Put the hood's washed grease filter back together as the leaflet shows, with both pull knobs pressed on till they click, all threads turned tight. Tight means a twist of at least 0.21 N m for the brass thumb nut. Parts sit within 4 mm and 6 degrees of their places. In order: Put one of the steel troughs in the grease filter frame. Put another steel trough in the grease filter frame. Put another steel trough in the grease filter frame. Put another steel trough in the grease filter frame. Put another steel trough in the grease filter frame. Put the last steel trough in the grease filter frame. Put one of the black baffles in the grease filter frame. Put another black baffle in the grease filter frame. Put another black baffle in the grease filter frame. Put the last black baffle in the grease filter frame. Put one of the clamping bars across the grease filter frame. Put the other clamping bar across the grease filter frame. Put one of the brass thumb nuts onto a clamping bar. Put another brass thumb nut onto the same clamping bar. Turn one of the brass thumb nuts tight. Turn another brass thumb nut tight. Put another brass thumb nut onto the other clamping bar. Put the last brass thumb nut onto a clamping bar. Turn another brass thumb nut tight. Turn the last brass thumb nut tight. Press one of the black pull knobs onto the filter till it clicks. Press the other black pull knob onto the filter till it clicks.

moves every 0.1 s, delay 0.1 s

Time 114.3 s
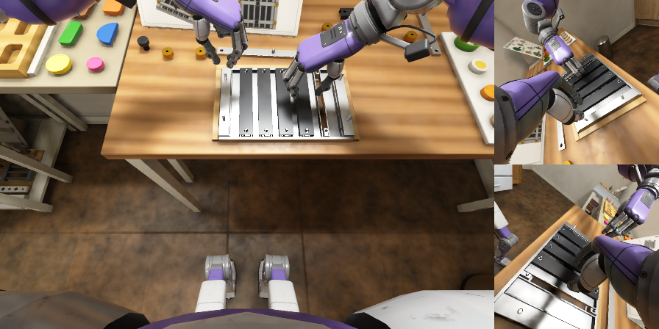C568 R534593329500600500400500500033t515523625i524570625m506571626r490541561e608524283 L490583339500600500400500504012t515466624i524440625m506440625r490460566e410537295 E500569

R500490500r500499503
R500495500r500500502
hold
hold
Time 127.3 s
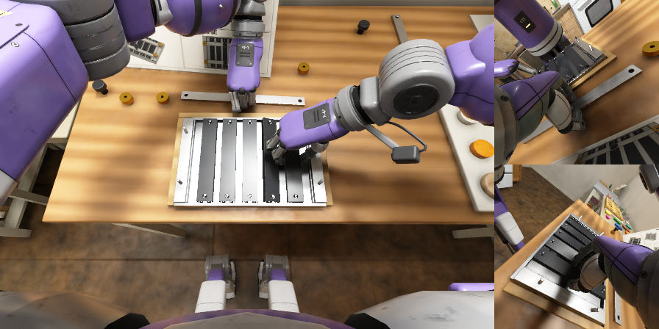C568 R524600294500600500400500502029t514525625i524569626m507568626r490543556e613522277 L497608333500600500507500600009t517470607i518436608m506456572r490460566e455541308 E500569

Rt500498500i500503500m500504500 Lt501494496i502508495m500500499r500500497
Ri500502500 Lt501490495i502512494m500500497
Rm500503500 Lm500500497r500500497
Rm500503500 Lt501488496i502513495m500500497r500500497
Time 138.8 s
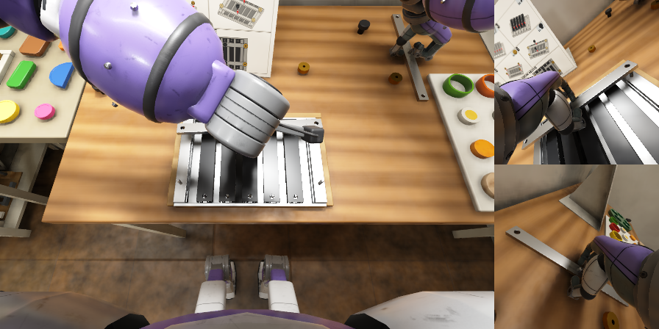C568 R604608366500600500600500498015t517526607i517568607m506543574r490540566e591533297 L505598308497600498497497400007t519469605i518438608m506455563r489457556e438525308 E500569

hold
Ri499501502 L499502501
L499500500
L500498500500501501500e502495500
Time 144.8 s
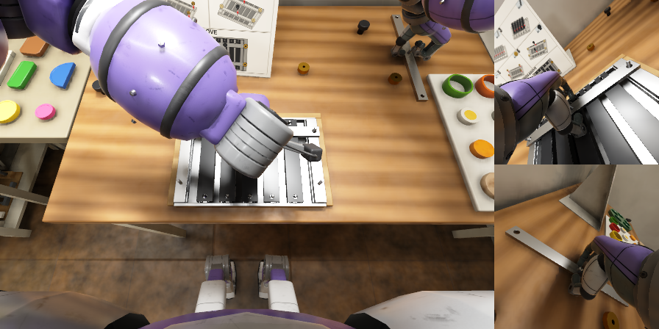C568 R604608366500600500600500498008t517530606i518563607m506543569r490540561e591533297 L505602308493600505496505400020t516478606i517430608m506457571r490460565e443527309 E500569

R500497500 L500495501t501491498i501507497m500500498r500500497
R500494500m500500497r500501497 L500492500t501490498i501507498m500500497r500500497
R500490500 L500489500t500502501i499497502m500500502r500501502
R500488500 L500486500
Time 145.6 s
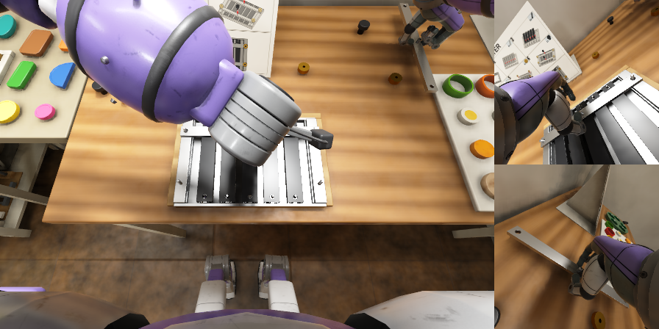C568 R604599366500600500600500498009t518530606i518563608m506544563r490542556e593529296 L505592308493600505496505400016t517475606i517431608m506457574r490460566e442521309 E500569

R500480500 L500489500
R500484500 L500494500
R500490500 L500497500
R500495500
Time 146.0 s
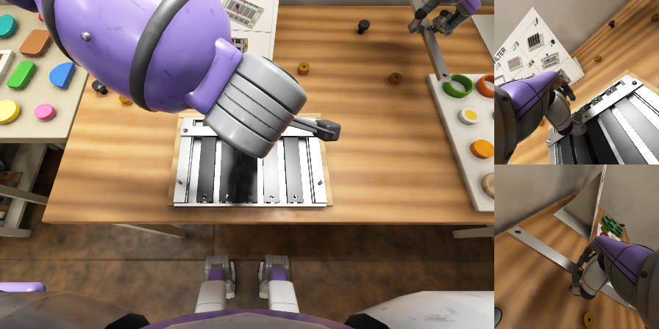C568 R604591366500600500600500498009t518530606i518563608m506544563r490542556e595525295 L505587308493600505496505400017t517475606i517431608m506457574r490460566e441518309 E500569

R500497500
hold
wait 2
Lt500501501i500498502m500500501
Lt501506509i500491511m499499512
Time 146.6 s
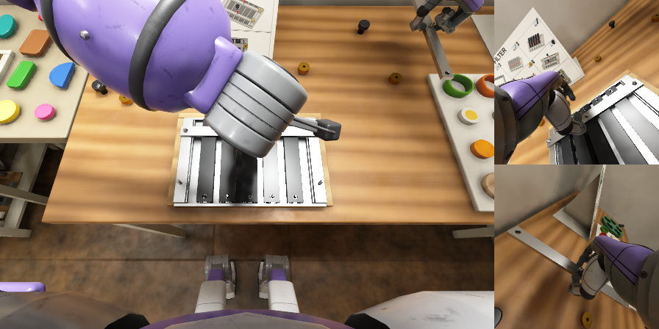C568 R604590366500600500600500498009t518530606i518563608m506544563r490542556e595524295 L505587308493600505496505400017t517475606i517431608m506457574r490460566e441517309 E500569

Lt502516516i502478516m498489532
Lt499529516i506470513m499460547
Lt498529508m501441537
Li505490501m502449517
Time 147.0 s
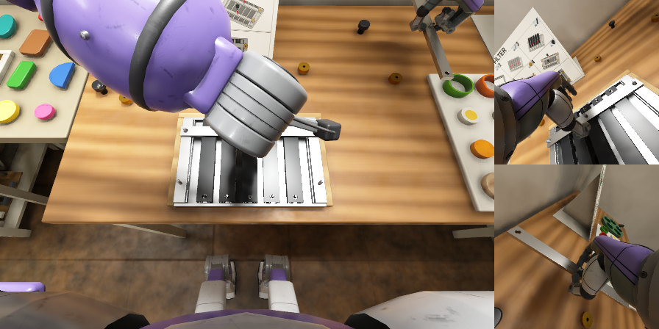C568 R604590366500600500600500498009t518530606i518563608m506544563r490542556e595524295 L505587308493600505496505400065t517498625i520402625m504434618r490460566e441517309 E500569

Lt498508498i502496499m501476501
Lt499503499i501497499m500491499
hold
hold
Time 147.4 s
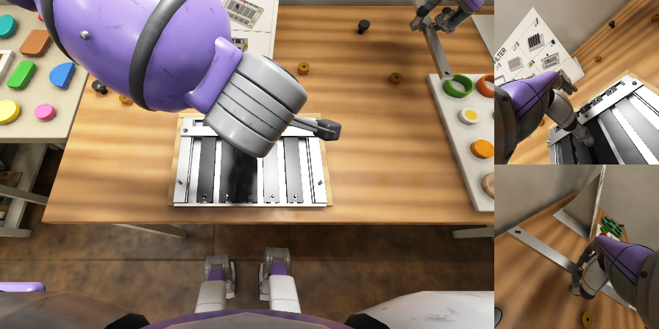C568 R604590366500600500600500498009t518530606i518563608m506544563r490542556e595524295 L505587308493600505496505400096t515511623i523398625m506395625r490460566e441517309 E500569

B498500500
B490500500
B475500500
B460499500
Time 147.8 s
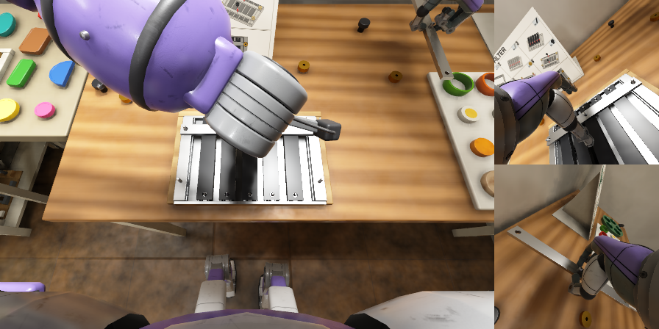C569 R604591366500600499600500498009t518530606i518563608m506544563r490542556e595524295 L505588307493600504496504400096t515512623i523397625m506394625r490460566e441517309 E500569

B450499501
B447499501
B449499500
R500501502 B457499500
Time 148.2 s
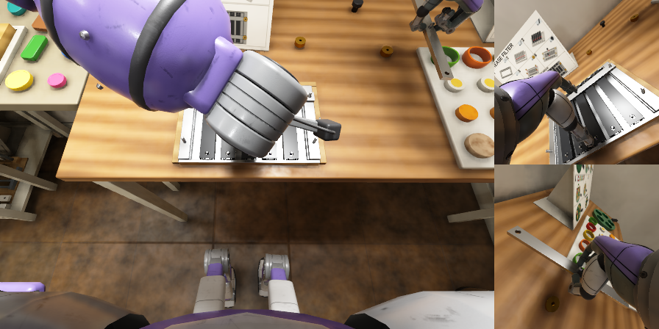C568 R604590366500600500600500498009t518530606i518563608m506544563r490542556e595524298 L505587308493600505496505400096t515512623i523397625m506394625r490460566e441517312 E500569

B470500501
B486500501
hold
hold
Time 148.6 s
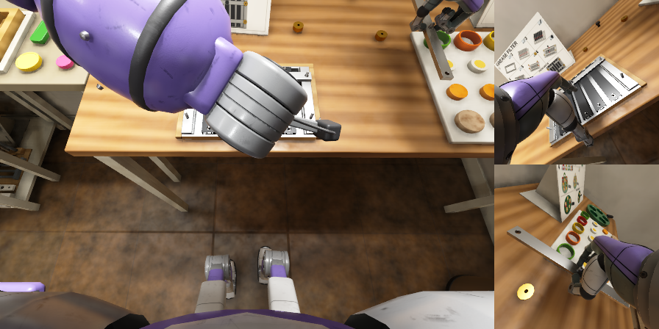C568 R604590366500600500600500498009t518530606i518563608m506544563r490542556e595524296 L505587308493600506496505400096t515512623i523397625m506394625r490460566e441518310 E500569

hold
hold
hold
hold
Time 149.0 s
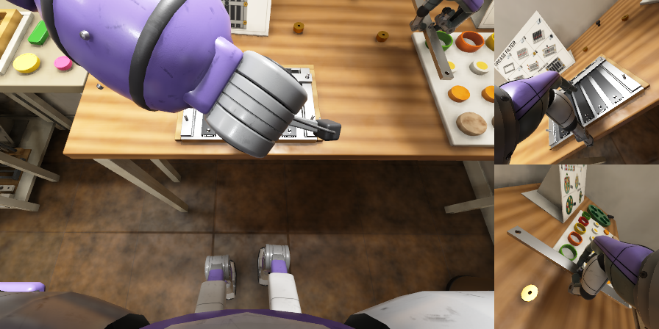C568 R604590366500600500600500498009t518530606i518563608m506544563r490542556e595524295 L505587308493600505496505400096t515512623i523397625m506394625r490460566e441517309 E500569

hold
hold
hold
hold
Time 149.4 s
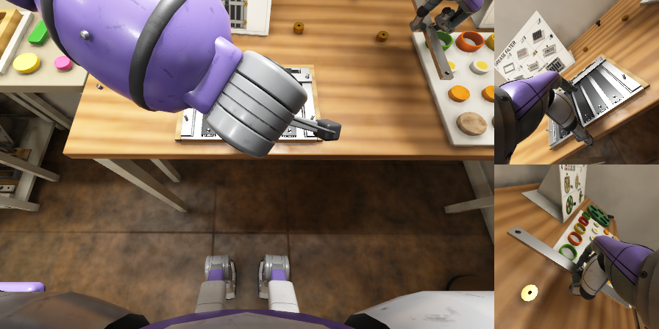C568 R604591366500600500600500498009t518530606i518563608m506544563r490542556e595524295 L505587308493600505496505400096t515512623i523397625m506394625r490460566e441517309 E500569

hold
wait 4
R499497499 L500498500t500492501i500503500m500505500
R497494498500498500500t500511495i503487493m500501500r500501500 L499496501500501500500t500486501i500508500m500511500
R490493495500495500500 L496494504500503500500t500485501i500509500m500512500
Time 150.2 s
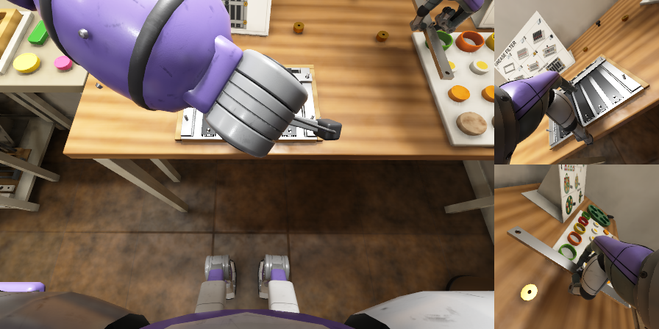C568 R604590366500600500600500498009t518530606i518563608m506544563r490542556e595524294 L505587308493600505496505400094t515507624i523401626m506397625r490460566e441517309 E500569

R482495491500492500500 L492494508500504500500t500488500m500512500
R474497487500489500500 L488497513500506499500t500488500i501507499m500512500
R467498484500486500500 L485499517499509499500t500487500i501509499m500512500
R463499481500484500500 L481500520499512499500t500487500i500510500m500512500
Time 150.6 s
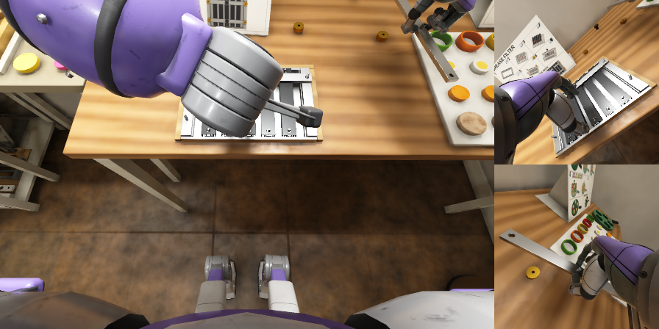C568 R595588361500600500599500513009t517530607i520563608m506545563r490543556e599522291 L501585312494600505488504401063t515490624i524411626m506413625r490460566e434515307 E500569

R462500480500482501500e508494493 L479500523500513499500i500512500m500512500e459492483
R462500480500482501500 L478500524500513499500t500498500i500511500m500505500
R461500480500482500500 L477499526499514499500t500499500i500505500m500504500
R461500481499483500500 L477499526499514499500
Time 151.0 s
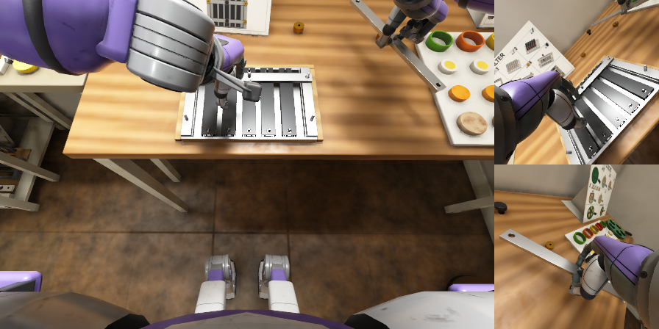C568 R578588353500600501592499539009t517530607i520563608m506545563r490543556e603520288 L492585323496600505468504405041t515481625i524425625m506425625r490460566e416512300 E500569

R460500480499482501500 L477500526499514499500t500491498i499503499m500505499r500500498
R461500480500482501500e497497502 L477500525499514499500t500499500i500502500m500501500r500500499e479493482
R462500480500483500500e496496504 L477500526499514500500t500493499i500505499m500504499r500500499
R461500480500482500500e493498506 L477500526499514500500t500504501i500499501m500499501r500500501
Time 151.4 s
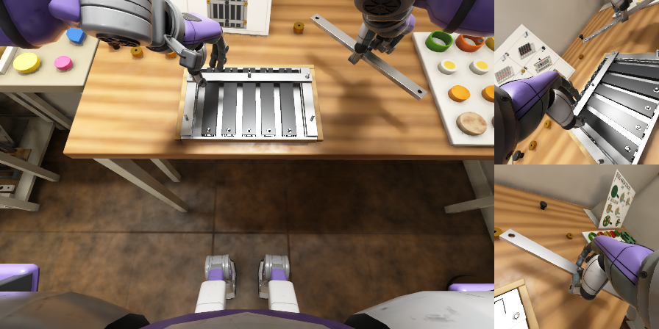C568 R560588344500600501578499562009t517530607i520563608m506545563r490543556e603520288 L482585334497600504448502414034t515477624i523427625m506428625r490460565e404510291 E500569

R462501481499482501500e492500507 L477501525499514499500i500499500e491497490
R461500481499482501500e490499509 L477499526499514499500e492505491
R461500480500483500500e487500510 L477500526499514500500e492511497
R461499480500483501500e486500511 L477499526500514500500e497511498
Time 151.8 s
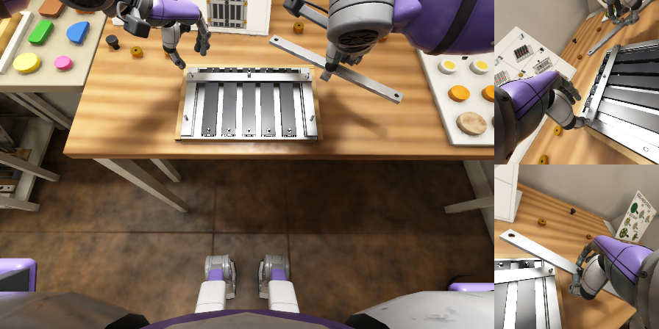C568 R543588335499600501559500581009t517530607i520563608m506545563r490543556e599520292 L472585345499600502432501427037t515479625i524427625m506427626r490460566e399509287 E500569

R460500480500482501500e483499512 L477500526500515500500
R461500480500482501500t502511495 L478501526499515500500
R462499481500482500500 L479501525499514500500
R461500480500482500500 L480504523499513500500
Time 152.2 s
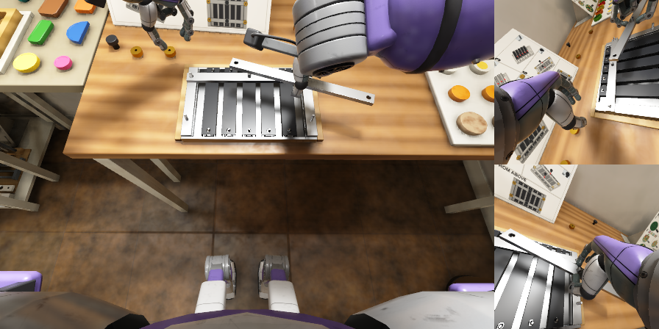C568 R526588326498600501535500594009t518530607i520562608m506545563r490543556e592519297 L462585357500600501418500443038t515480625i524427625m506427626r490460566e399514287 E500569

R461500480499482501500e476499512 L482507520500512500500
R464502482499483501500 L486511516500510500500
R467504483500485501500 L490513512500507500500
R475509487500489501500 L493514508500504500500
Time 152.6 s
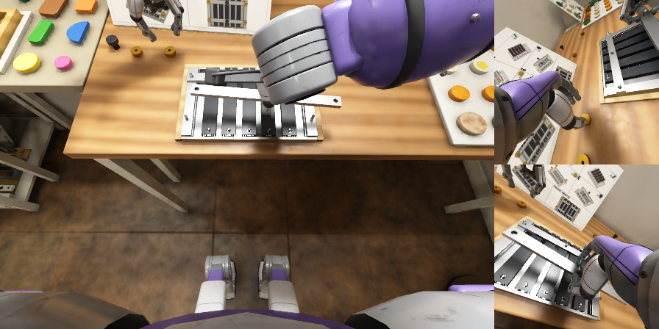C568 R510589318498600500509500600009t518530607i520562608m506545563r490543556e582520302 L455589365500600500410500457038t515480625i524427625m506427626r490460566e403523291 E500569

R483513491500492500500 L496513505500502500500
R492512496 L498510502
R497508499 L500506500500501501500
R500505499 L500503500
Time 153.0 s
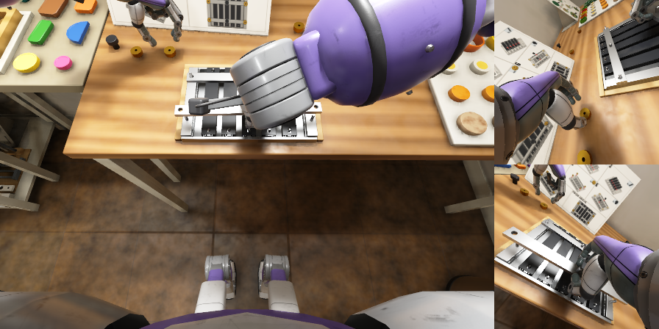C568 R503593315498600500500500600009t518530607i520562608m506545563r490543556e575524305 L453594367500600500408500460038t515480625i524427625m506427626r490460566e405527293 E500569

hold
hold
hold
R500499501 L500504501
R500499501500501500500 L500510502501499500500
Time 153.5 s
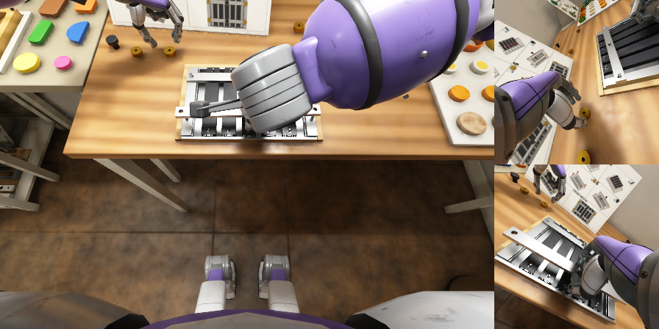C568 R503594315498600500500500600009t518530607i520562608m506545563r490543556e575525305 L453594367500600500408500461038t515480625i524427625m506427626r490460566e406527294 E500569

R500500502500503499500 L500515501
R500502501500503498500 L500518500
R500503500 L500514500
R501502500e498498501 L500509500e503502502
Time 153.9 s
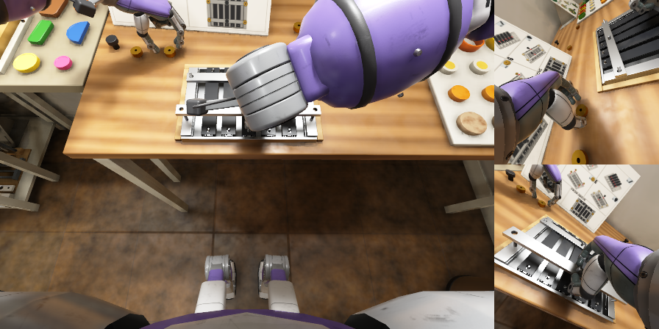C568 R503595315499600500503500600009t518530607i520562608m506545563r490543556e574525305 L453600367500600501408500460038t515480625i524427625m506427626r490460566e407531294 E500569

R501501500 L501504500
hold
hold
hold
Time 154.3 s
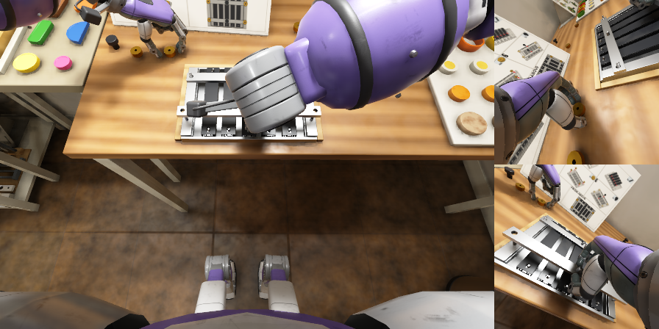C568 R503595315500600500503500600009t518530607i520562608m506545563r490543556e574525306 L453602367500600501408500460038t515480625i524427625m506427626r490460566e408531294 E500569

R500501500500501500500
R500503500
R500505500
R500506500
R500505500
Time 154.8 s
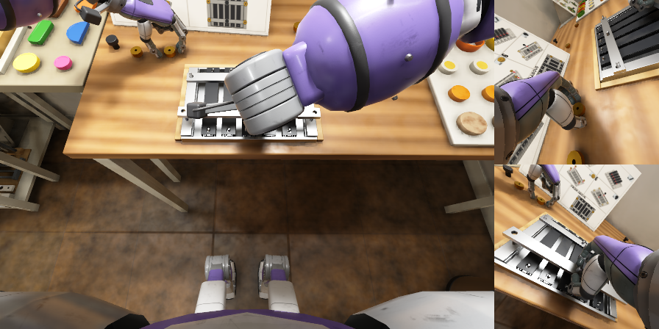C568 R503597315500600500504500600009t518530607i520562608m506545563r490543556e573526306 L453602367500600501408500460038t515480625i524427625m506427626r490460566e407531294 E500569

R500504500
R500503500
R500502500
hold
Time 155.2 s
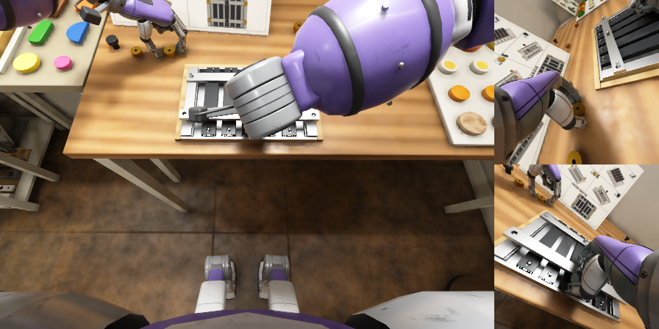C568 R503599315500600500504500600009t518530607i520562608m506545563r490543556e573527306 L453602367500600501408500460038t515480625i524427625m506427626r490460566e407531294 E500569

R500500500
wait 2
R500502500t502512495
R500504500
R500505500
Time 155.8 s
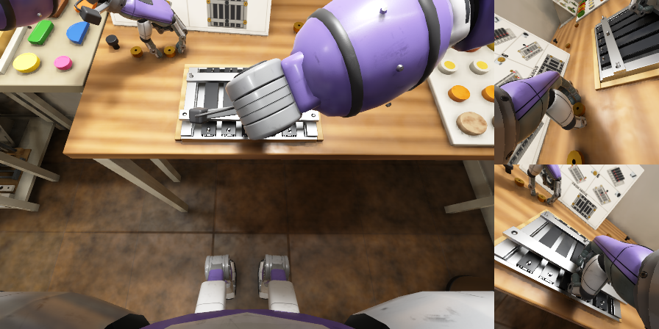C568 R503599315500600500504500600009t519530607i520562608m506545563r490543556e573528306 L453602367500600501408500460038t515480625i524427625m506427626r490460566e407531294 E500569

R500505500
R500505500
hold
hold
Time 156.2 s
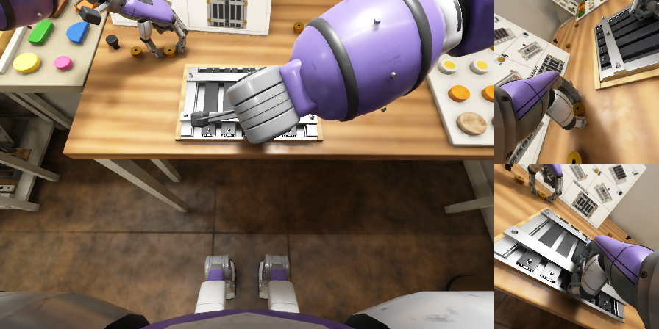C568 R503601316500600500504500600009t519530607i520562608m506545563r490543556e573529306 L453602367500600501408500460038t515480625i524427625m506427626r490460566e407531294 E500569

R500503499t502509497i501491495 Lt500496500i500502501m500503500
Rt501503499i500497499 Lt500494500i500504501m500506500
Rt500499500i500501500 Li500505500
Rt500498500 Lt500495500i500507500m500506500
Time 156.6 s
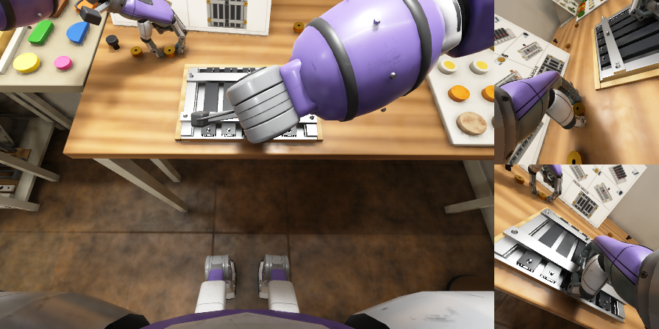C568 R503601315500600500504500600009t519530607i520563608m506545563r490543556e573529306 L453602367500600501408500460032t515477625i524429626m506430626r490460566e407531294 E500569

Rt500497501i500502500 Lt500495500i500507500m500506500
Rt500496501i500502499 Lt500495500i500506500m500506500
R501502499t499493503i499506500m500499502r500499501 Lt500500499i500507499m500501499
Rt499492502i498505499m500499505r500499505 Lt500495499i500503499m500503499
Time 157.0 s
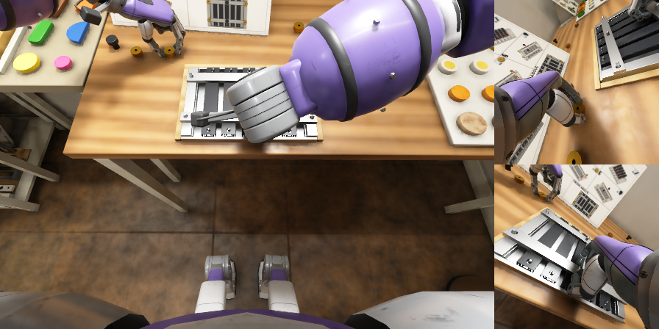C568 R503601316500600500504500600011t518529606i520565608m506545563r490543556e573529305 L453602367500600501408500460022t515473625i524436626m506436626r490460566e407531294 E500569

Rt498492502i498503500m500500506r500499505 Lt501488496i499505498m500505497r500500498
Rt498492501m500500506r500499505 Lt501482495i499506498m500507497r500500497
Rm500500506r500499505 Lt501486496i499505498
R500501498m500499505r500499504 L500498500t501488497i499506498r500500497
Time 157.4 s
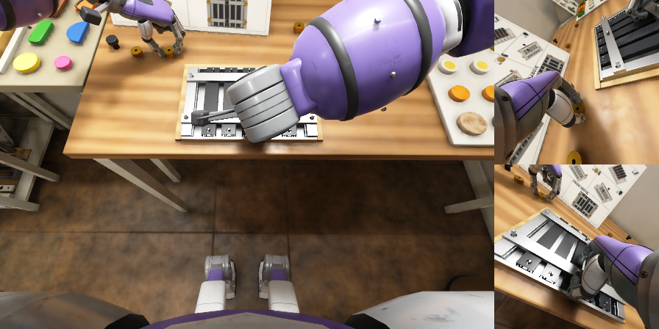C568 R503601316500600500504500600018t517525605i518570608m506545569r490542561e573529305 L453603367500600501408500460020t516471624i524437626m506436625r490460564e408531294 E500569

R500498498t499495501r500499503 L500496500r500500497
R500494498e499494501 L500492500
R501490500t500499501e500492500 L500489500t501487497r500500497
R500484500t501504501e501489500 L500484500
